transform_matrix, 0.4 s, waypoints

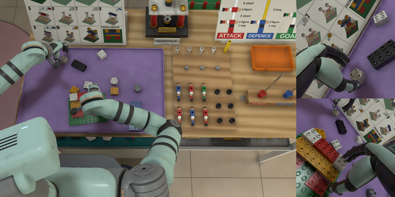R 409 -23 881, -7 0 -100, 99 15 -6, 63, tips 12 2 104, 20 77 106, 5 77 105. L 619 145 856, 0 -1 -100, -94 34 0, 44, tips 13 -11 104, 20 -68 106, 5 -68 105. Base. Camera 19 -237 1949, 35 0 -94, 1 -100 0
right matrix: -0.146 0.987 -0.065 0.409 0.989 0.147 0.004 -0.023 0.013 -0.064 -0.998 0.881; gripper: 0.063; thumb: 0.012 0.002 0.104; index: 0.020 0.077 0.106; middle: 0.005 0.077 0.105
left matrix: -0.338 -0.941 0.001 0.619 -0.941 0.338 -0.009 0.145 0.008 -0.004 -1.000 0.856; gripper: 0.044; thumb: 0.013 -0.011 0.104; index: 0.020 -0.068 0.106; middle: 0.005 -0.068 0.105
base: 0.000 0.000 0.000

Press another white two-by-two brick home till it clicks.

right matrix: -0.150 0.985 -0.086 0.403 0.989 0.150 -0.002 -0.024 0.011 -0.085 -0.996 0.877
left matrix: -0.338 -0.941 0.001 0.619 -0.941 0.338 -0.008 0.145 0.007 -0.004 -1.000 0.856
